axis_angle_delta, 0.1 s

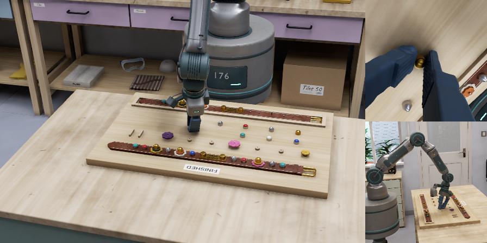R 494 -93 36, -32 -8 -94, -92 -22 33, 14. Camera 1890 63 888, -85 -11 -51, -11 99 -3

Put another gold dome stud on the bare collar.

position: -0.5 0.1 2.1; rotation: -0.86 -0.51 0.10 0.2; gripper: 1.3
